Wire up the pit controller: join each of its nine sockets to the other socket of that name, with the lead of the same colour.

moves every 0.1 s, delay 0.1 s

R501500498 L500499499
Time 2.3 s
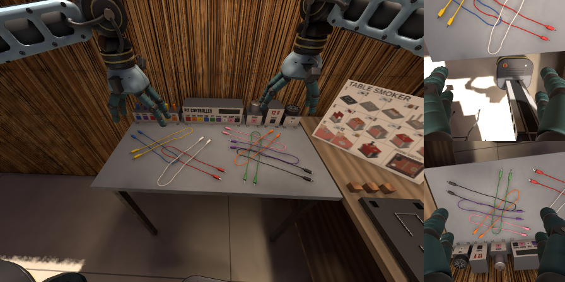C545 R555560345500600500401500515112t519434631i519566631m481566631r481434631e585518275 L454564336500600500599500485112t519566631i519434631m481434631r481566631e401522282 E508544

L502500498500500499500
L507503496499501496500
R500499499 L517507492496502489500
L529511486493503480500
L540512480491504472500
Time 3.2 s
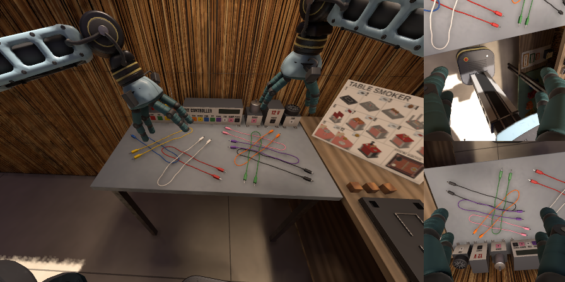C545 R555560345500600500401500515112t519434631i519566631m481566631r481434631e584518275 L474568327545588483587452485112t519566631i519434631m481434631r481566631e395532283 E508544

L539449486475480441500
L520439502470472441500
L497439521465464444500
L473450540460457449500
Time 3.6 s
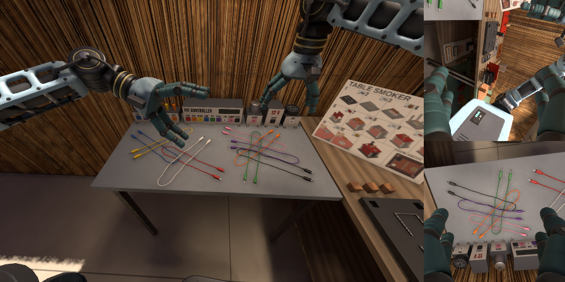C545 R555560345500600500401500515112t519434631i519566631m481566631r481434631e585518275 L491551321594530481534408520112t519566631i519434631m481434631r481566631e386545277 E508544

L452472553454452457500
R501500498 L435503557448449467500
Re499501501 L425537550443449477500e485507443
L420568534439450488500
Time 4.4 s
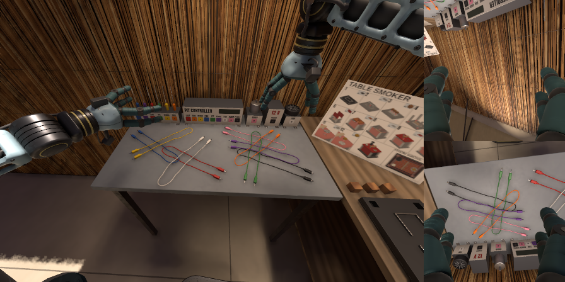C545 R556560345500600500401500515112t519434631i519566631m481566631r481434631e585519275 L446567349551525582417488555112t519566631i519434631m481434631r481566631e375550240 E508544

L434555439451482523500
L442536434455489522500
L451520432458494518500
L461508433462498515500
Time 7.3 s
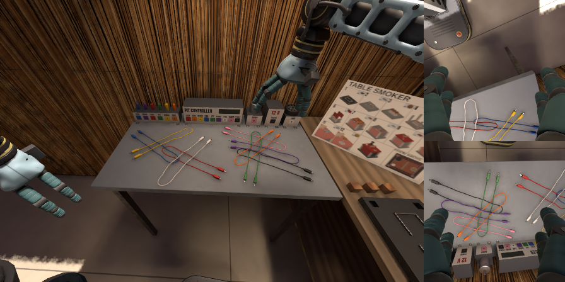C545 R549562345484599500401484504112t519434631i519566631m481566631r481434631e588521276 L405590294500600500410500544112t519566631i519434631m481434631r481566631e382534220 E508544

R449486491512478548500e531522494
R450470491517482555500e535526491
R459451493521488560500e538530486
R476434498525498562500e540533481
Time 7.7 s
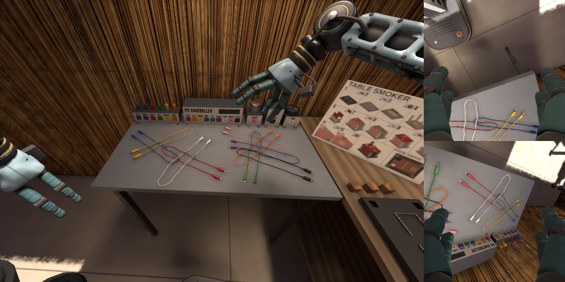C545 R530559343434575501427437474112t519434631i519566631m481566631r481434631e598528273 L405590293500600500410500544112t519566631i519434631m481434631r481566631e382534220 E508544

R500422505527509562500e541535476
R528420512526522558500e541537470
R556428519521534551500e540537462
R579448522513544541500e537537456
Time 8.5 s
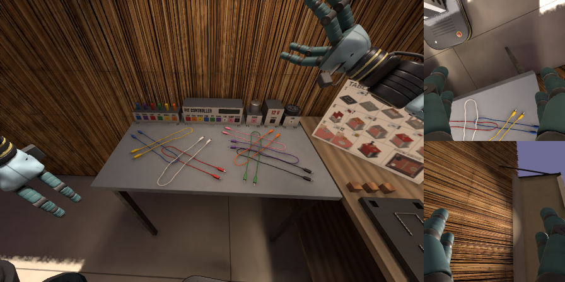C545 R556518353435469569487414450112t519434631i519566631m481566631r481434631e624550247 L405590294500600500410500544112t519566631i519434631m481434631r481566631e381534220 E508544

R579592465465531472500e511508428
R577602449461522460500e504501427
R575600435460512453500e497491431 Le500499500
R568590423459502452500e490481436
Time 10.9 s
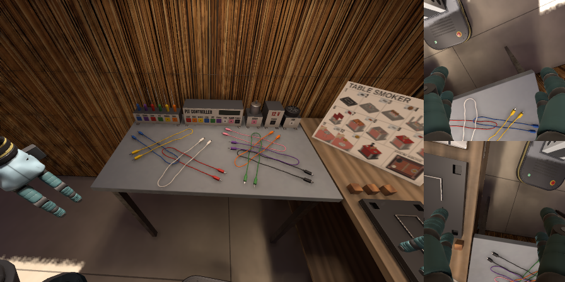C544 R612590263500600501401500485112t519434631i519566631m481566631r481434631e609524188 L405590294500600501410500544112t519566631i519434631m481434631r481566631e382534222 E508544

L501501506499500500500 B544501507
B551501508
B556501509
B560501510
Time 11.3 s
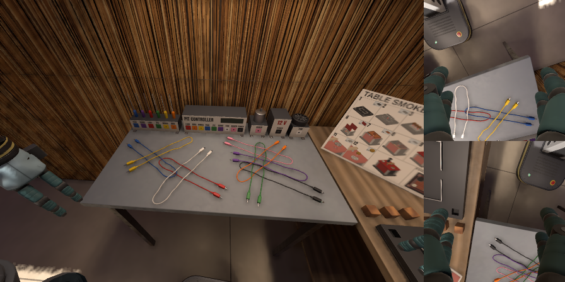C545 R612590263500600500401500485112t519434631i519566631m481566631r481434631e609524184 L405590294500600500410500544112t519566631i519434631m481434631r481566631e381534219 E508544

B561501510
L500500500 B560501510
B557501510
B553501509
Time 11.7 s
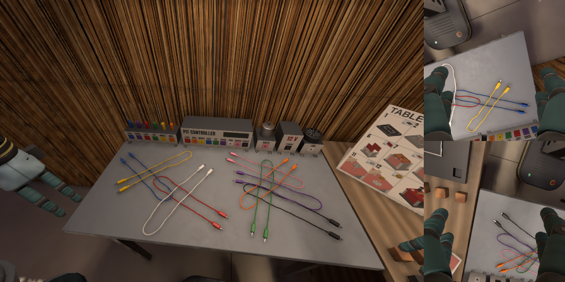C545 R612590263500600500401500485112t519434631i519566631m481566631r481434631e608524183 L405590294500600500410500544112t519566631i519434631m481434631r481566631e381534218 E508544

B546500507
B537500506
B527500505
B517500503
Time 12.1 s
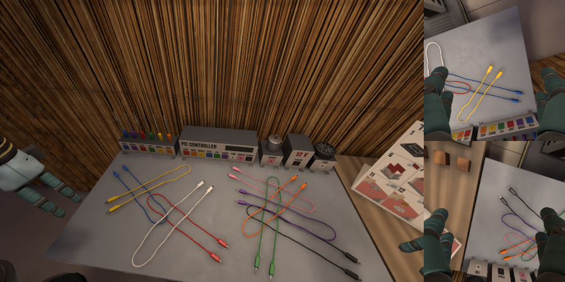C545 R612590262500600500401500485112t519434631i519566631m481566631r481434631e608524184 L405590293500600500410500544112t519566631i519434631m481434631r481566631e381534218 E508544

hold
hold
B500500500
E496510
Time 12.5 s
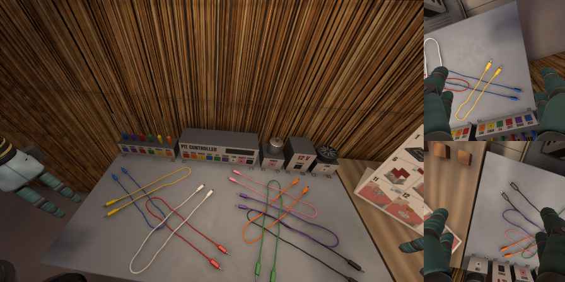C545 R612590263500600500401500485112t519434631i519566631m481566631r481434631e609524187 L405590294500600500410500544112t519566631i519434631m481434631r481566631e382534221 E508544

E486533
E475559
E469571
E473562
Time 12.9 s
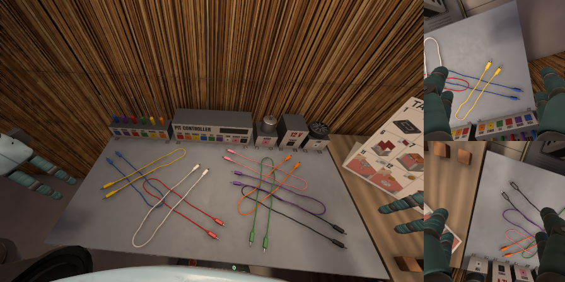C554 R610587272500600500402500479112t519434631i519566631m481566631r481434631e611520196 L401586289500600500407500538112t519566631i519434631m481434631r481566631e382531215 E504553

hold
hold
hold
hold
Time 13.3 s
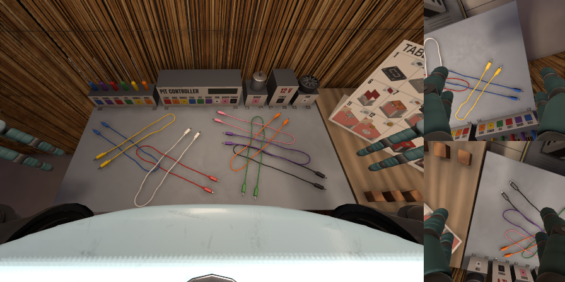C563 R606583282500600500404500471112t519434631i519566631m481566631r481434631e614517207 L396583284500600500405500531112t519566631i519434631m481434631r481566631e384527209 E500563

hold
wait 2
R493503504t500511500i500489500m500489500r500511500 Lt500489500i500511500m500511500r500489500
R485507509500499500500t500512500i500488500m500488500r500512500 Lt500488500i500512500m500512500r500488500
R475511516500497500500t500511500i500489500m500489500r500511500 Lt500489500i500511500m500511500r500489500
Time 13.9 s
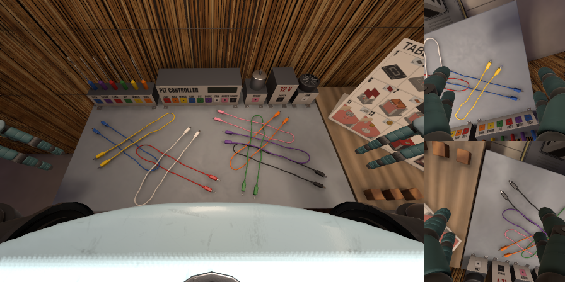C564 R605584283500600500404500471104t519440632i519561632m481561632r481439632e614517208 L396583284500600500405500530104t519560632i519439632m481439632r481561632e384527209 E500563

R468514522500494500500t500511499i500490499m500490499r500510499 Lt500489499i500510499m500510499r500489499
R462517525500492500500t500511500i500489500m500489500r500511500 Lt500489500i500511500m500511500r500489500
R458518526500491501500t500511500i500489500m500489500r500511500 Lt500489500i500511500m500511500r500489500
R456519525500489501500t500512500i500488500m500488500r500512500 Lt500488500i500512500m500512500r500488500
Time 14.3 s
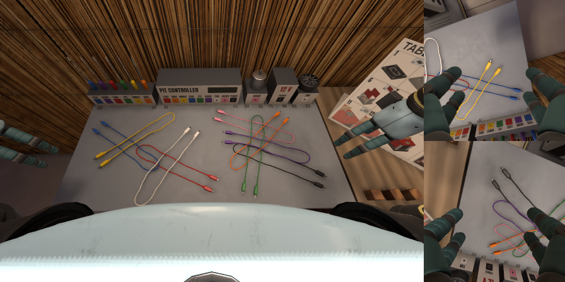C564 R593589291501600499407501464077t519454631i519547631m481547631r481453631e621521220 L396583284500600500405500530077t519546631i519453631m481453631r481547631e384527209 E500563

R456518524501488501500t500512500i500489500m500489500r500511500 Lt500488500i500511500m500511500r500489500
R462516520501489501500t500512500i500489500m500489500r500511500e512602559 Lt500488500i500511500m500511500r500489500
R469514517501492501500t500505500i500489500m500489500r500511500 Lt500495500i500511500m500511500r500489500
R471512515501492501500t500505500i500495500m500495500r500505500e486582544 Lt500495500i500505500m500505500r500495500
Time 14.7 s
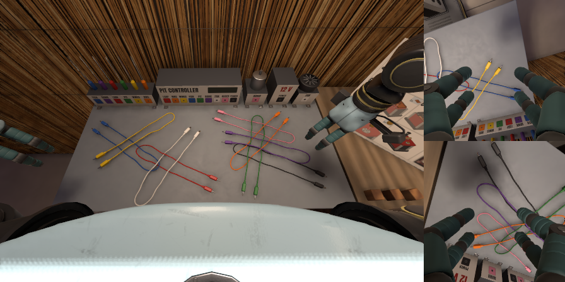C564 R578595299500600499413500451049t519469631i519535631m481535631r481465631e629545241 L396583284500600500405500530050t519531631i519465631m481465631r481534631e384527208 E500563

R466513517501490500500i500495500m500495500r500505500e480551544 Li500505500m500505500r500495500
R460515520501487500500t500508499i500491498m500491498r500509498e477530546 Lt500492499i500509498m500509498r500491498
R456517523501486500500t500501500i500498500m500498500r500502500e476518547 Lt500499500i500503500m500503500r500498500
R456518524501485500500e475508545
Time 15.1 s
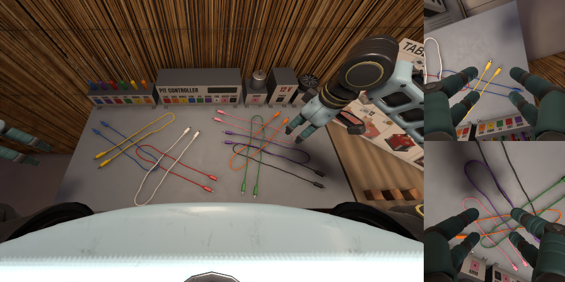C564 R566601307500600500420500440035t519475631i519526631m481526631r481474631e622569258 L396583284500600500405500530036t519525631i519474631m481474631r481526631e384527208 E500563

R457518524501485500500e476500542
R458518524501485500500i500501500m500501500r500499500e475495540 Lr500501500
R458518524501486501500t500499500e471499537 Lt500501500i500499500m500499500
R458518524501486501500e468505533
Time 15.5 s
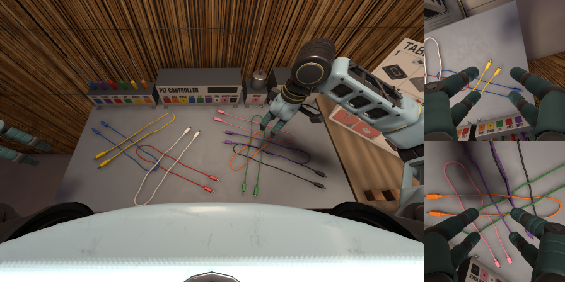C564 R550607316501600500432500426039t519473631i519528631m481528631r481472631e613570274 L396583284500600500405500530039t519527631i519473631m481473631r481528631e384527208 E500563

R457518524501486501500
R457518524501487501500
R457518524500488501500
R458518524501489501500
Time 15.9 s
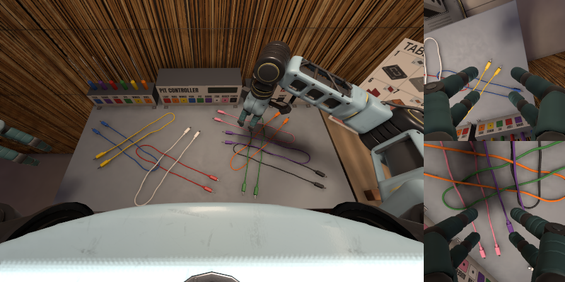C564 R534614325501600500446500416040t519472631i519528631m481528631r481472631e600573286 L396583284500600500405500530040t519528631i519472631m481472631r481528631e384527208 E500563

R460518524501490501500
R462517522501491501500
R468514519501493501500
R476510514
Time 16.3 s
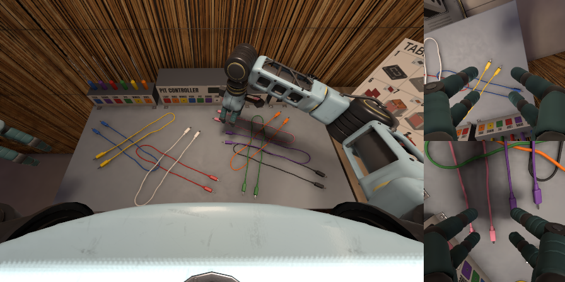C564 R519621334501600499457500410040t519472631i519528631m481528631r481472631e585575294 L396583284500600500405500530040t519528631i519472631m481472631r481528631e384527208 E500563

R487506509501498501500
R495503504
hold
hold
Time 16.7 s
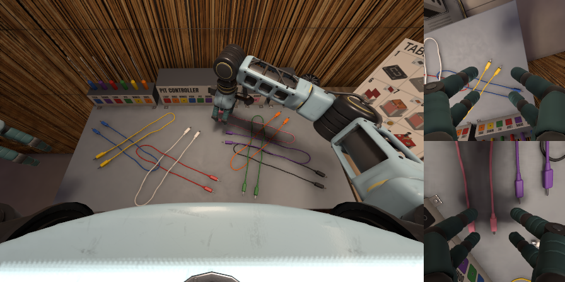C564 R514623337500600500459500409040t519472631i519528631m481528631r481472631e578575297 L397583284500600500405500530040t519528631i519472631m481472631r481528631e384527208 E500563

hold
hold
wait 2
R502499498
hold
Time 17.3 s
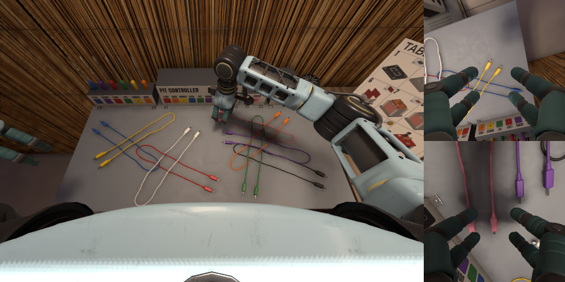C564 R514623337500600500459500409040t519472631i519528631m481528631r481472631e578575297 L396583284500600500405500530040t519528631i519472631m481472631r481528631e384527208 E500563

hold
hold
R502509499500498500500t500505500i500495500m500495500r500505500
R502518499500497500500
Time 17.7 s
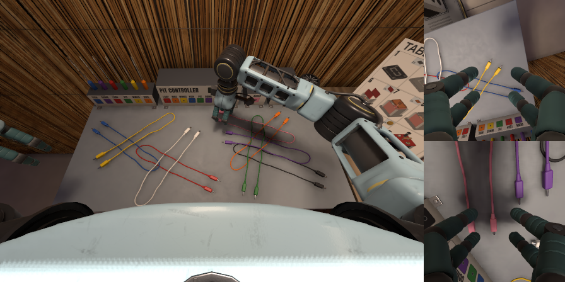C564 R514623337500600500460500409040t519472631i519528631m481528631r481472631e579575297 L396583284500600500405500530040t519528631i519472631m481472631r481528631e384527208 E500563

R502522499500497500500t500505500i500495500m500495500r500505500
R502519499t500505500i500495500m500495500r500505500
R501514499t500511497i500485495m500485495r500515495
R501509499t500502500i500497500m500497500r500503500
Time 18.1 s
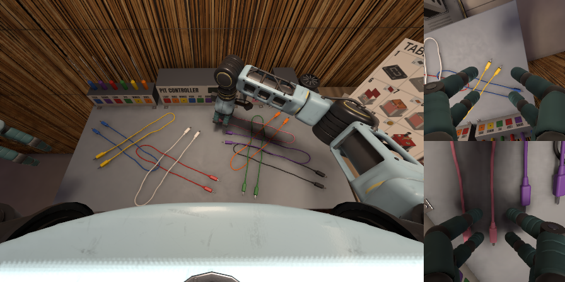C564 R514630337500600500462500407026t519479631i519521631m481521631r481479631e578578295 L396583284500600500405500530040t519528631i519472631m481472631r481528631e384527208 E500563

R501505499t500511496i500483494m500483494r500517494
R501503499t500497501i500505502m500505502r500495502
R501502499i500506502m500506502
R501502499m500509503r500491503
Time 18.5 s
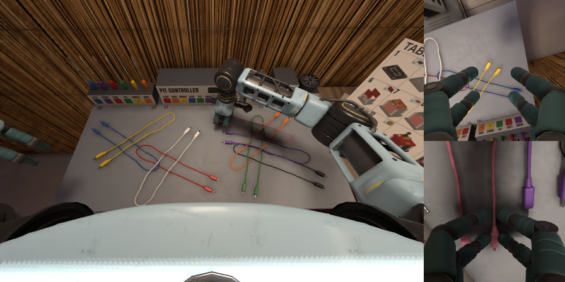C564 R514632337500600500462500407012t519485630i519513629m481514629r481486629e578579295 L396583284500600500405500530040t519528631i519472631m481472631r481528631e384527208 E500563

Rm500504501r500496501
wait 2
R501500499
R501501499
hold
R501501499
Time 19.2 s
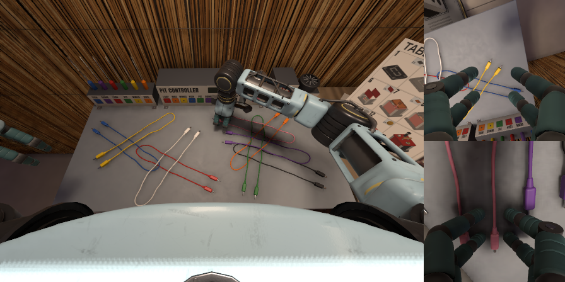C564 R514633337500600500462500407022t519481631i519519631m481520631r481480631e578579295 L396583284500600500405500530040t519528631i519472631m481472631r481528631e384527208 E500563

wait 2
R501500499t500504500i500495500m500495500r500505500
R500499499500499500500
Rt500504500i500495500
Rt500504500i500495500m500495500r500505500
R501500499t500504500i500495500m500495500r500505500
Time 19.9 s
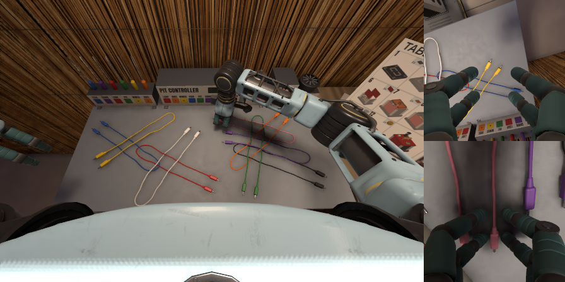C564 R514633337500600500463500407014t519485631i519515631m481516631r481484631e578579295 L396583284500600500405500530040t519528631i519472631m481472631r481528631e384527208 E500563

Rt500504500i500495500m500495500r500505500
Rt500504500i500495500m500499500r500501500
Rt500504500i500495500m500501500r500500499
Rt500504500i500495500r500500499
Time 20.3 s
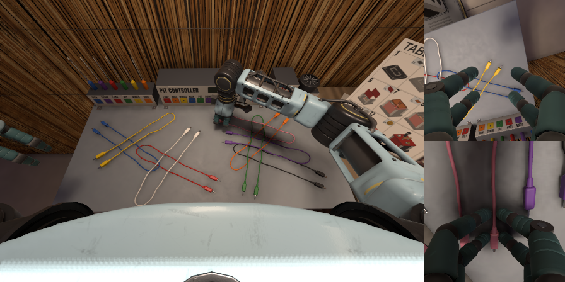C564 R514633337500600500463500407004t519490631i519510631m481513631r481487632e578579295 L396583284500600500405500530040t519528631i519472631m481472631r481528631e384527208 E500563

Rt500504500i500495500
Rt500505500i500495500
Rt500506500i500494500
Rt500507499i500493499m500499500
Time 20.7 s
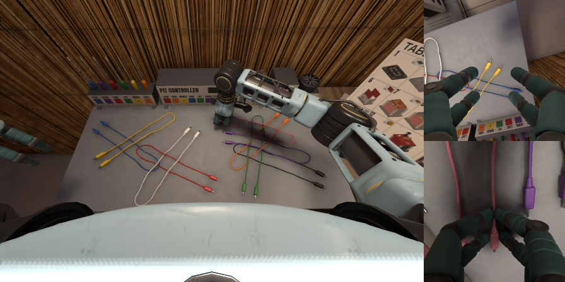C564 R514633337500600500463500407000t519492632i519507632m481514631r481486631e578579295 L397583284500600500405500530040t519528631i519472631m481472631r481528631e384527208 E500563

Rt500509495i500486493m500488495r500510496
Rt500525484i500464474m500466479r500533481
Rt500536470i500452450m500453458r500546460
Rt500538466i500450441m500452450r500548451
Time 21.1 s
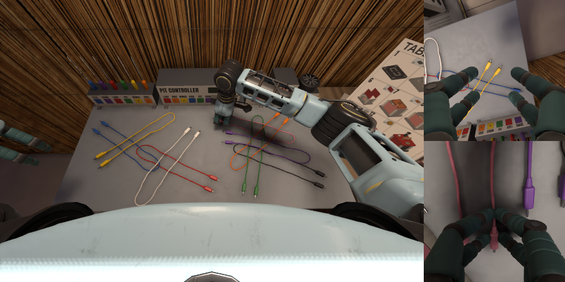C564 R514633337500600500463500407000t519494632i519506632m481511630r481488630e578579295 L397583284500600500405500530040t519528631i519472631m481472631r481528631e384527208 E500563

Rt500538467i500451442r500547452
Rt500537468
R501494499
R501483499
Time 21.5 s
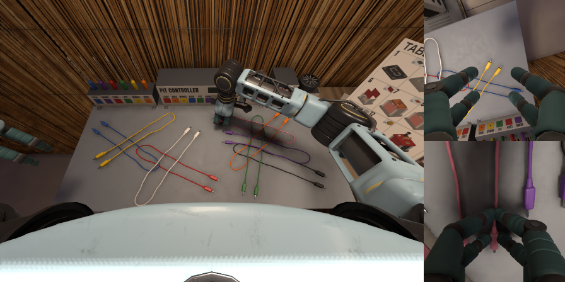C564 R514633337500600500463500407000t518496630i519505632m481510630r481489630e578579295 L397583284500600500405500531040t519528631i519472631m481472631r481528631e384527208 E500563

R503468499501507501500
R506456500501518501500
R517459499500529500500
R531471499499537500500
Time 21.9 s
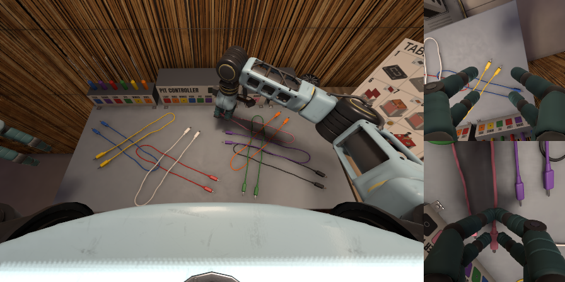C564 R516621337499600501451500413000t518496630i519505632m481510630r481489630e580576296 L396583284500600500405500530040t519528631i519472631m481472631r481528631e384527208 E500563

R542485499499541500500
R547494499500542500500
R548499499500542500500e533500483
R549501500500542500500
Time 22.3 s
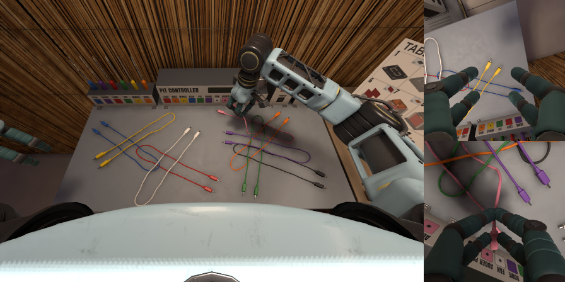C564 R530616337499600501415500448000t518496630i519505632m481510630r481489630e589576292 L396583284500600500405500530040t519528631i519472631m481472631r481528631e384527208 E500563

R547508504499539500500
R543517511499535499500
R531524515499525499500
R517525516
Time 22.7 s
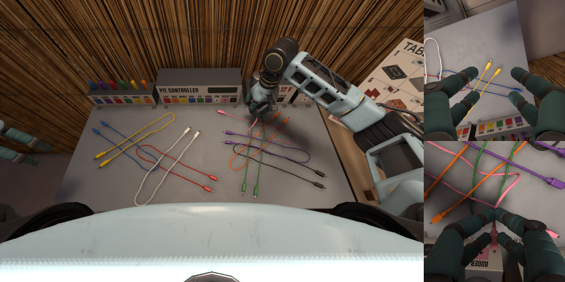C564 R546620340500600500400500494000t518496630i519505632m481510630r481489630e599576286 L396583284500600500405500530040t519528631i519472631m481472631r481528631e384527208 E500563

R506519512
hold
hold
R500500499501500500500
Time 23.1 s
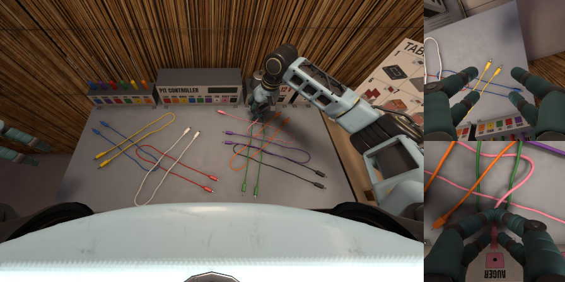C564 R549626343500600499400500500000t518496630i519505632m481510630r481489630e598578285 L396583284500600500405500530040t519528631i519472631m481472631r481528631e384527208 E500563

hold
hold
R500500503
R500499509499499500500
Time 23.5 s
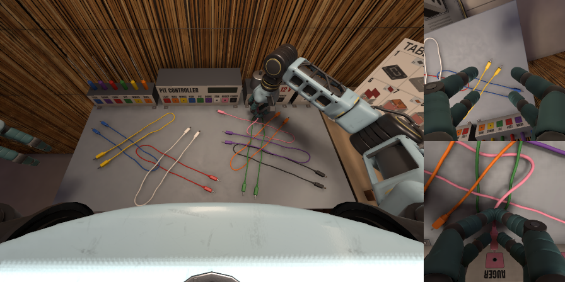C564 R549626344500600500400500500000t518496630i519505632m481510630r481489630e598578285 L396583284500600500405500530040t519528631i519472631m481472631r481528631e384527208 E500563

R500499512498499500500
R500499510
R500500507
R501499505
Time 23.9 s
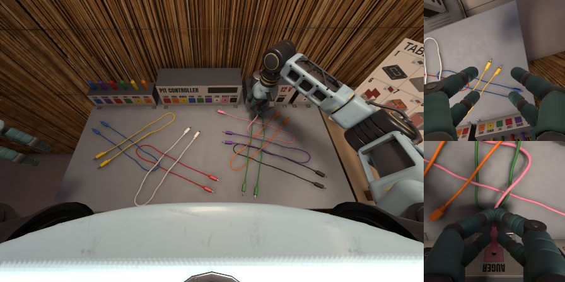C564 R549626347500600498400500500000t518496630i519505632m481510630r481489630e595577288 L396583284500600500405500530040t519528631i519472631m481472631r481528631e384527208 E500563

R501499504
hold
hold
hold
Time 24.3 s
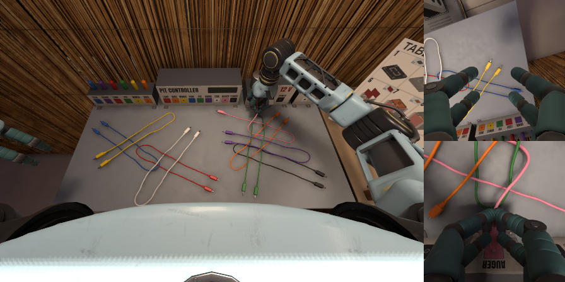C564 R549626349500600498400500500000t518496630i519505632m481510630r481489630e594577289 L396583284500600500405500530040t519528631i519472631m481472631r481528631e384527208 E500563

R501500502
R501500503
R500500505
R500499508
R500499510
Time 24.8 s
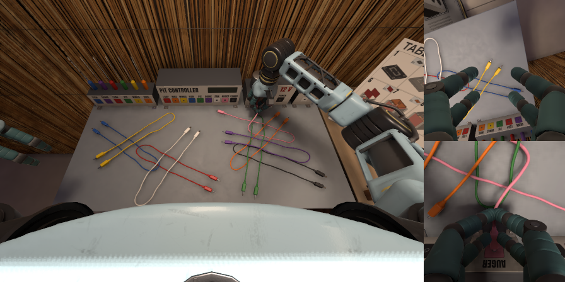C564 R549626350500600498400500500000t518496630i519505632m481510630r481489630e594577290 L396583284500600500405500530040t519528631i519472631m481472631r481528631e384527209 E500563

R501500510m500453451
hold
R500500507
hold
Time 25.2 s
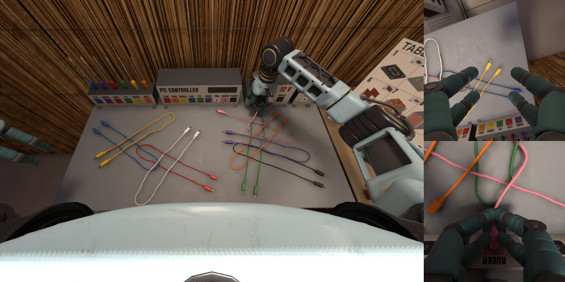C563 R549626352500600497400500499000t519496630i519505632m481510630r481489630e592577291 L396583284500600500405500530040t519528631i519472631m481472631r481528631e384527209 E500563

hold
R501500501
R501500496
R500500495
hold
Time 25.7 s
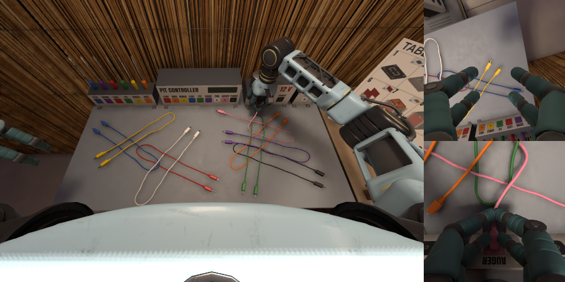C564 R549626351500600498400500500000t518496630i519505632m481510630r481489630e593577290 L396583284500600500405500530040t519528631i519472631m481472631r481528631e384527209 E500563

hold
R500499497
hold
hold
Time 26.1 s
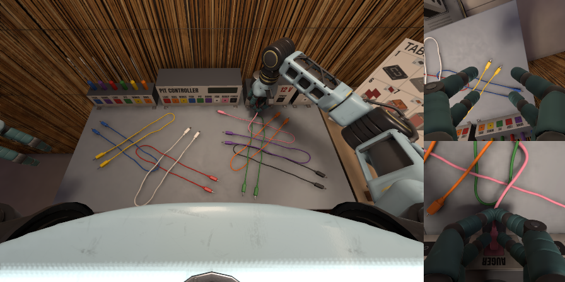C564 R549626350500600498400500500000t518496630i519505632m481510630r481489630e594577289 L396583283500600500405500531040t519528631i519472631m481472631r481528631e384527207 E500563

R500499499
R500499500
hold
hold
hold
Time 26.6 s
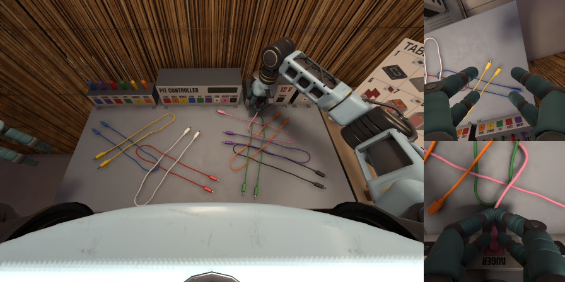C564 R549626350500600498400500500000t518496630i519505632m481510630r481489630e593577289 L396583283500600500405500530040t519528631i519472631m481472631r481528631e384527208 E500563

Rt500536470i500452444m500453452r500547453
Rt500525481i500461464m500462469r500538470
R501498499t500499496i500489490m500490493r500511493
R501496499t500478501i500519499m500515501r500486501
R501488498t500475501i500525500m500519501r500482501
R498479495i500527501m500521501r500481501
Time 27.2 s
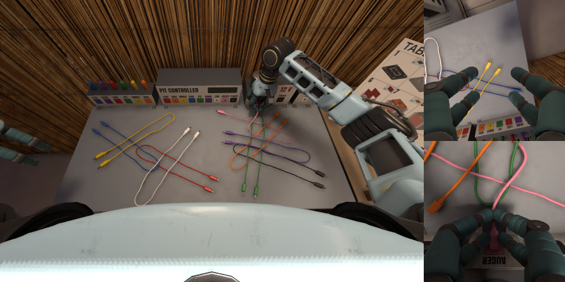C564 R549626350500600498400500500000t519490629i519506629m481512630r481487630e593577289 L396583284500600500405500530040t519528631i519472631m481472631r481528631e384527208 E500563

R486474491501500500500t500492501i500513501m500510501r500490501
R472474489t500499500i500504500m500503500r500497500
R458482489i500499500m500499500r500501500
R449491490t500501500
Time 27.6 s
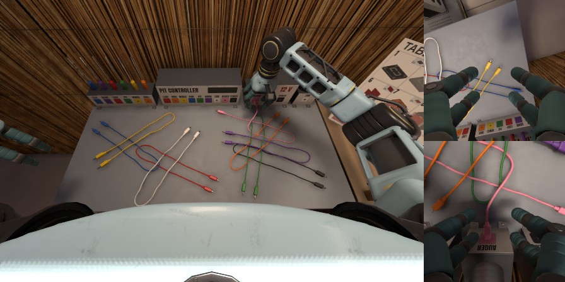C564 R544617348500600499400500500042t519471631i519529631m481529631r481471631e592575291 L396583284500600500405500530040t519528631i519472631m481472631r481528631e384527208 E500563

R445497491i500499500
R444501491
R449508496501500501500
R456515502
